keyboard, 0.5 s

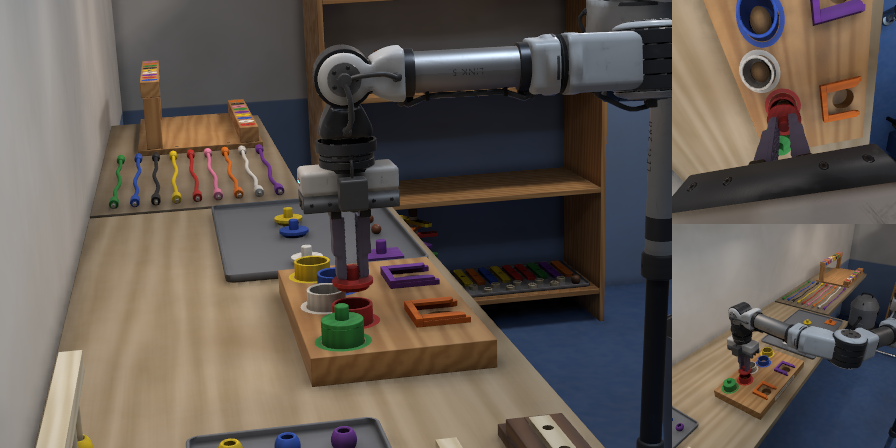R 0 380 1255, 0 100 -1, 99 0 15, 14. Base. Camera 481, -1 25 97, 100 5 0

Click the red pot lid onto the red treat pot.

> a2 f24 w1 x7
